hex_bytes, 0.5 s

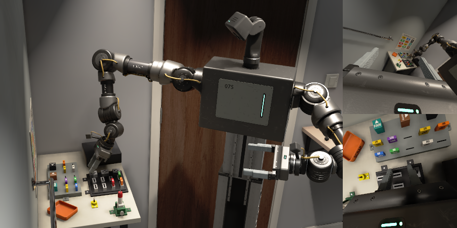R -318 1021 1676, -48 87 -14, -28 0 96, 40. L 276 656 1164, -96 7 27, 25 -23 94, 110. Base. Camera 1108, 2 40 92, 100 -5 0

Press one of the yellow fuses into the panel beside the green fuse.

B76B80A4A800800800A35800800800800800800000800800800
